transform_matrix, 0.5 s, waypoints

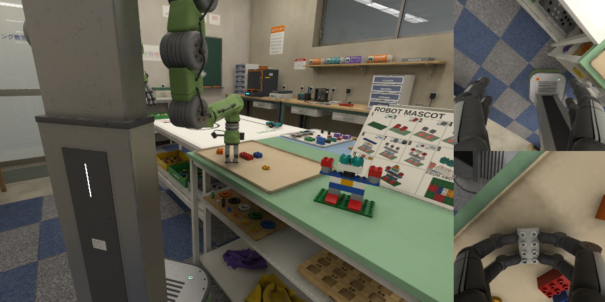R 347 -253 3, 0 0 -100, 97 25 0, 27, tips 18 -23 130, 18 20 130, -18 21 130, -18 -21 130. L 397 231 241, 0 0 -100, 0 -100 0, 126, tips 18 74 147, 18 -74 147, -18 -74 147, -18 74 147. Base. Camera -630 -495 369, 92 25 -30, 27 -96 1
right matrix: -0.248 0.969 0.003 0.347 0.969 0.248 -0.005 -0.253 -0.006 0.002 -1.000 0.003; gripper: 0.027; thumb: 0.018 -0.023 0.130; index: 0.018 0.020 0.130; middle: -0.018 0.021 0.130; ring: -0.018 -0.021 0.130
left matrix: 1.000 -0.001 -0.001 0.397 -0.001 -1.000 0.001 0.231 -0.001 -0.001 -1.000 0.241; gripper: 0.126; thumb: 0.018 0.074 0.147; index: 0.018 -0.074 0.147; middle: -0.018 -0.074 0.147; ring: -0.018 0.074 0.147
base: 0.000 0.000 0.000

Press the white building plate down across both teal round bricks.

right matrix: -0.227 0.974 0.003 0.335 0.974 0.227 0.001 -0.271 0.000 0.003 -1.000 0.050; gripper: 0.023; thumb: 0.018 -0.022 0.129; index: 0.018 0.017 0.129; middle: -0.018 0.017 0.129; ring: -0.018 -0.016 0.128
left matrix: 1.000 -0.001 0.000 0.397 -0.001 -1.000 0.001 0.230 0.000 -0.001 -1.000 0.241
